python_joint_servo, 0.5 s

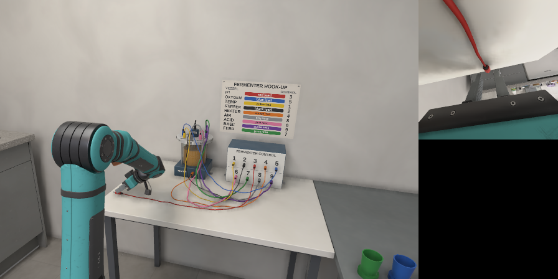R joints -11 5 118 59 67 -114, 615 286 31, -8 79 -61, -99 -10 0, 25. Camera -336 -468 652, 91 30 -30, 33 -94 4
arm.servo_j([-0.191, 0.082, 2.060, 1.025, 1.168, -1.997])
arm.gripper.move(0.025)

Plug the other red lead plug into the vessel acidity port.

arm.servo_j([-0.191, 0.094, 2.075, 1.035, 1.152, -2.023])
